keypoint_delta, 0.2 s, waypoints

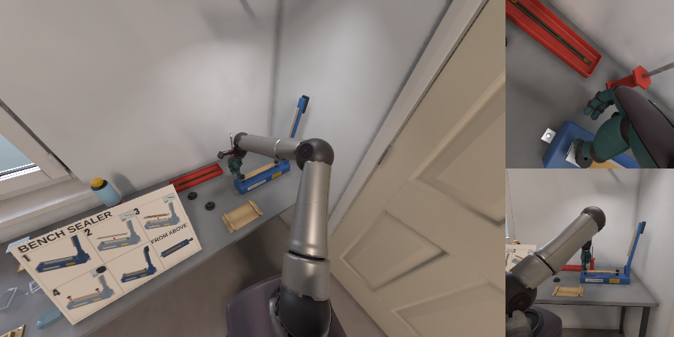R -88 631 656, 14 97 -21, -54 26 80, 40, tips 18 19 125, 23 74 125, 6 74 125, -10 40 66, -21 39 60. Base. Camera 1461, 0 67 74, 100 0 0

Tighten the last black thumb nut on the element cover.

R534500505498502504502500496t496503500m500500500r500500500l500500500 B500500500
